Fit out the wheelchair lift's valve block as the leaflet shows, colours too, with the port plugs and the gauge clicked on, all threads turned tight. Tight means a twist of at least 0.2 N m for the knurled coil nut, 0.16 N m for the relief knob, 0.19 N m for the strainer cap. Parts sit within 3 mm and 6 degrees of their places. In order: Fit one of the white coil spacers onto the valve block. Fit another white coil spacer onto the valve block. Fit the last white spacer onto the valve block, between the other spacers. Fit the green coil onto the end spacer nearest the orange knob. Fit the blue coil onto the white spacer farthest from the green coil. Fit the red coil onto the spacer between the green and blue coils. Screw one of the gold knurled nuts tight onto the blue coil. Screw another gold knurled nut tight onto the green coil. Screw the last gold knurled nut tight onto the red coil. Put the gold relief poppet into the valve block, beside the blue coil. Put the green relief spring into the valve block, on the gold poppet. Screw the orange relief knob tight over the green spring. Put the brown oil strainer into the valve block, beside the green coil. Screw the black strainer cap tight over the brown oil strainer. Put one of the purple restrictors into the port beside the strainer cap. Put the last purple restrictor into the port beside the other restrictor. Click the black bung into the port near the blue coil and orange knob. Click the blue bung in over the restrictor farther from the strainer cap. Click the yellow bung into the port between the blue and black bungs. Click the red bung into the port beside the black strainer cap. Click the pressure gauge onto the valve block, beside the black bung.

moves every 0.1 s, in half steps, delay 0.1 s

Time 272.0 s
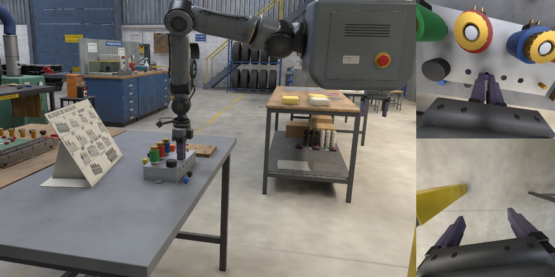C513 R701573687500600500400500504094e741479631 L476607607500600500521500598011e479473568

L513508499
L514508496
hold
L513508494
L512508492
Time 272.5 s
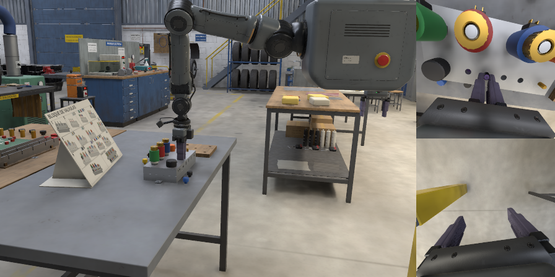C513 R701573687500600500400500504094e741479631 L477607607499600501521499598011e479473568

hold
L509508491
L507510492
hold
L506508493
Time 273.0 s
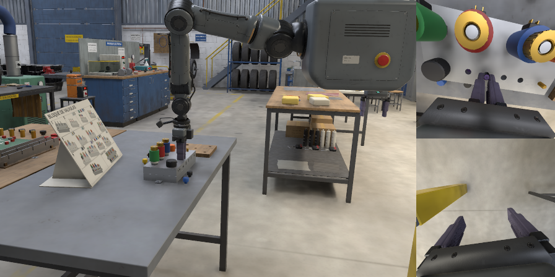C513 R701573687500600500400500504094e741479631 L477607607500600501522499598011e479473568

hold
L505508496
L504508498
hold
L506506499
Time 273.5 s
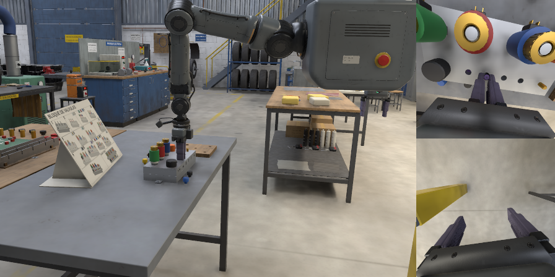C513 R701573687500600500400500504094e741479631 L476607607500600501522499598011e479473568

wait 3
L505508498
hold
L507508501
L510508502
L512506503
L514506502
